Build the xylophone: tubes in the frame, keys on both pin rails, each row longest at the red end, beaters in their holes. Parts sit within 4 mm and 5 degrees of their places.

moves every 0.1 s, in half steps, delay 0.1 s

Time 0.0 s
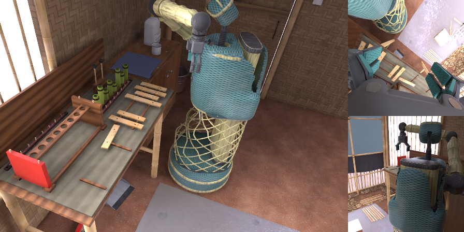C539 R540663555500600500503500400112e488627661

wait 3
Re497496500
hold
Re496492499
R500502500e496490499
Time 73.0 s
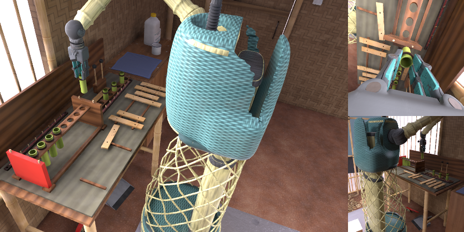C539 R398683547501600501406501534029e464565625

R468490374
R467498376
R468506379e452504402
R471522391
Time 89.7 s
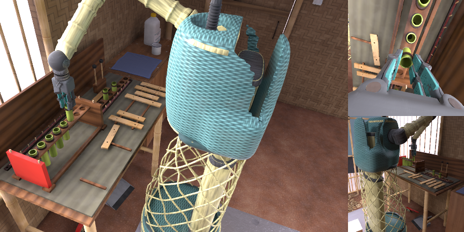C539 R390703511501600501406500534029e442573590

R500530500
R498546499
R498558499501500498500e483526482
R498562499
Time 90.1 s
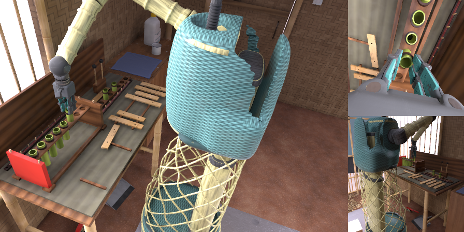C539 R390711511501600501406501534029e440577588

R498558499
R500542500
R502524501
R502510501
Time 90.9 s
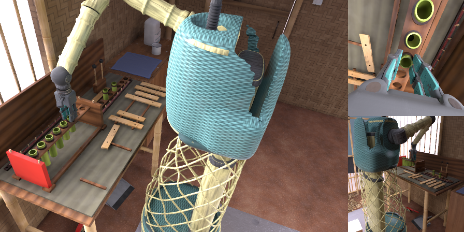C539 R390722511502600502406501534029e436584585

hold
hold
R501494498
R501482498
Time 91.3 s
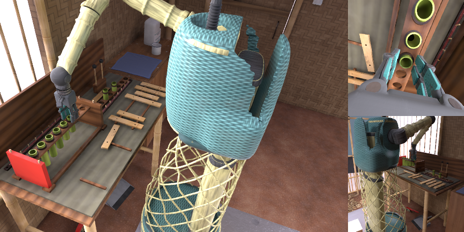C539 R390722511502600502406501534042e436585585

R502464501
R501444506
R506438522e529450528
R513446545
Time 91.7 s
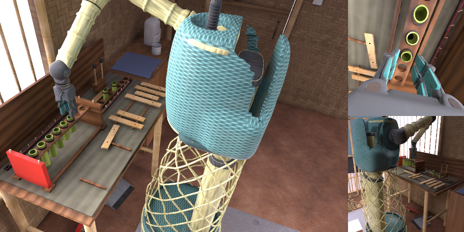C539 R390713511502600502406501534042e438580587

R522464573500500500505
R527484599
R532502616
R534510620e551484590
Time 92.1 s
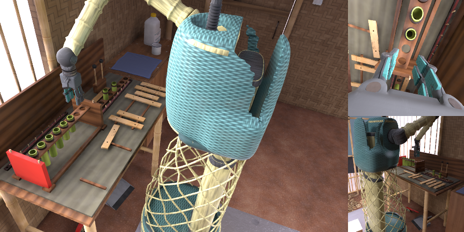C539 R395706529502600502406501534047e446572600

R535514615500500500500e552486586
R535514615500500500500e555492586
R532514616e559494584
R532514619e562498583
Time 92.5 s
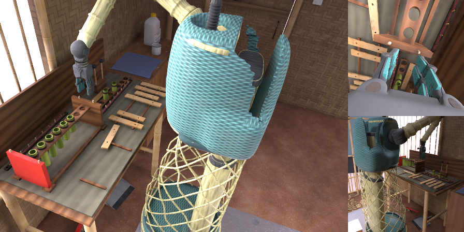C539 R402708554501600501406501533047e457570619

R532516616e563502579
R532522616e562506576
R533532611e560512572
R531540610500500500500e555518566
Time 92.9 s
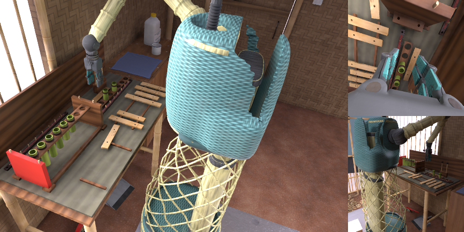C539 R410713583501600501406501534047e473573641

R528550598
R522558580
R514562554
R508560529
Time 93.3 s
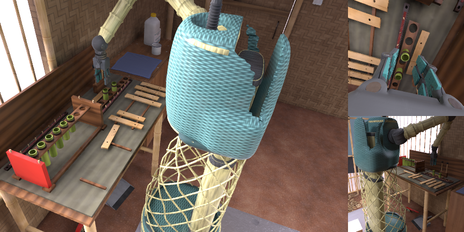C539 R415723599501600500406501533047e479578649

R503548512
R502534504
R502516501
hold
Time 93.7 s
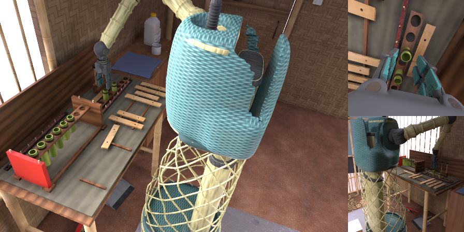C539 R416732602502600501406501533047e477584651

R501502498
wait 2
R498502499
hold
R500510500
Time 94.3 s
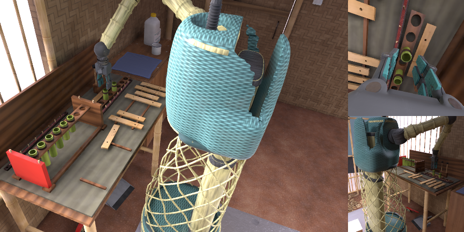C539 R416733602501600501406501533047e476585650

R500520500
R500530500
R497532500
R500530500
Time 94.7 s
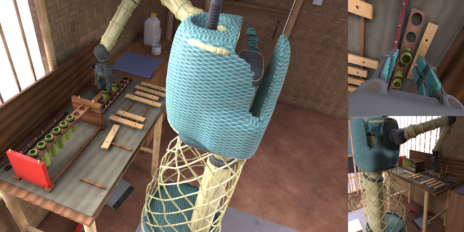C539 R416737602502600501406501533047e475587650

R500526500
hold
R501506498500500500478
hold
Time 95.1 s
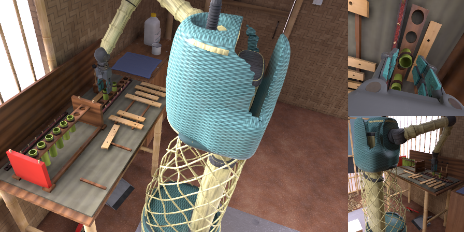C539 R416741603502600501406501533046e473590650

hold
hold
R498500499
R498488499
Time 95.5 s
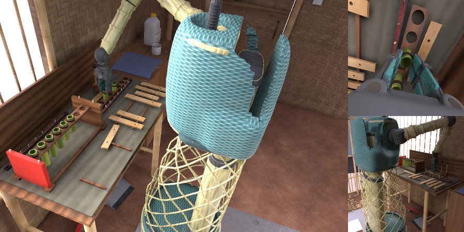C539 R416741603502600501406501533029e473590650

R500470497500500500494
R501444496
R499420492
R494404475500500500500
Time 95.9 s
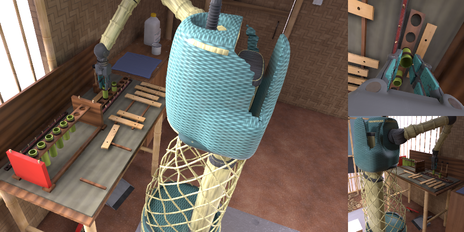C539 R415729602501600501406501533029e478583651

R488398453
R480404424
R475416405e482442448
R471432394e468448437
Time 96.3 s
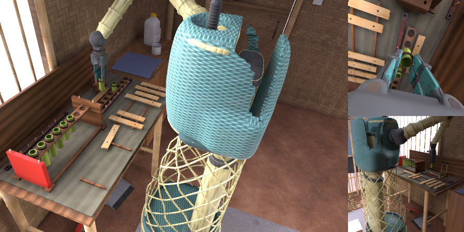C539 R412711590501600501406501534029e480573647

R470442388
R471448384
R470452383
R468454384
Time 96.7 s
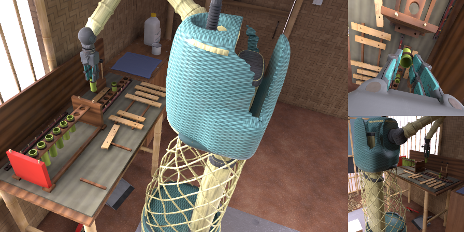C539 R405697563501600501406501534029e469563629

R468458381
R468466381
R468476384499500502500e457486416
R473496395
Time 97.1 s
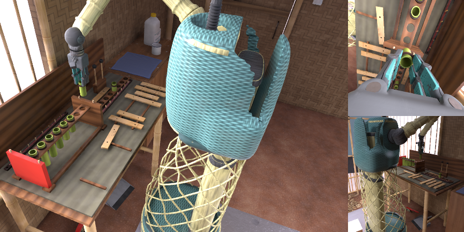C539 R399689541501600501406501534029e461561616

R477518412
R485538438
R490550467
R495544486
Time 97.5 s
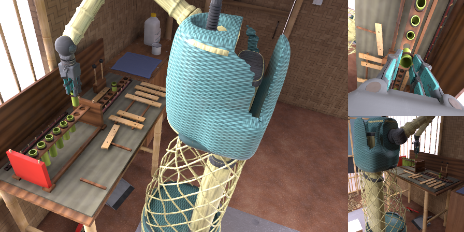C539 R395693524501600501406501534029e451563601

R500530497
R500514500
hold
hold
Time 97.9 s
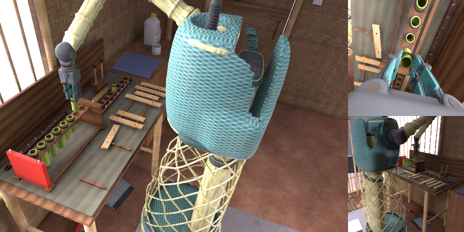C539 R394699523501600501406500534029e448567599

hold
R502512501
R503522502
R503530502
R502532501
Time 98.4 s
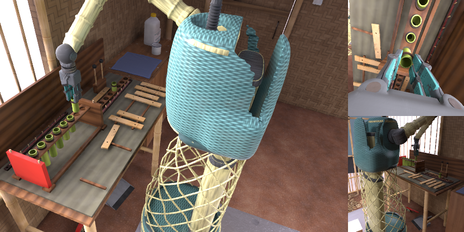C539 R395701523501600501406500534029e448568598

R502528501
R502522501
R500518500
R500522500e496502489
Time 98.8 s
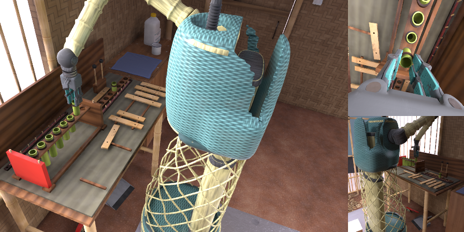C539 R395707523501600501406500533029e446571598

R498538499
R498550499503500500500
R498556499
R500554500501500498500
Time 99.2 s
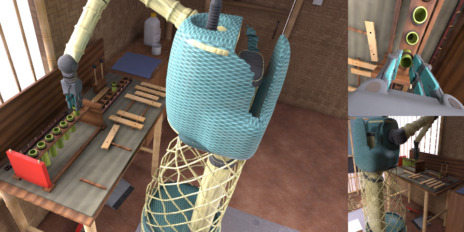C539 R394715523501600502406500533029e443574595

R500538500
R500522500
hold
hold
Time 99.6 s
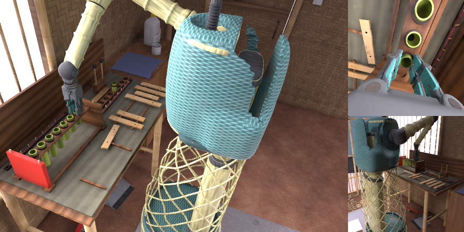C539 R394722523502600502406501533029e440580593

hold
R500502500500500500513
hold
hold
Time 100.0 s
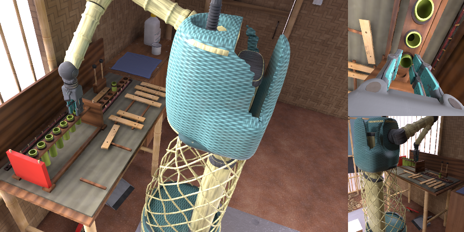C539 R394722523502600502406501533032e440580593

hold
R501496498
R501484498
R502464501
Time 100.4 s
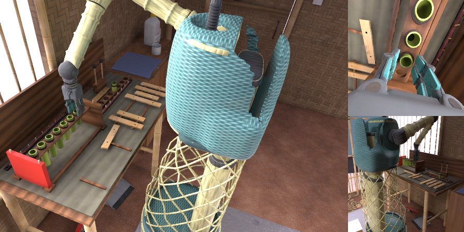C539 R394721523502600502406501533042e440580593

R502444504
R507436518e533450526
R512440540
R520462566500500500505
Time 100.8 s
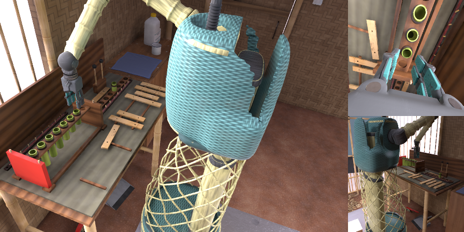C539 R395709526501600502406501533042e445572597

R526486594
R531506610
R534520613e549494581
R533528611e545500576
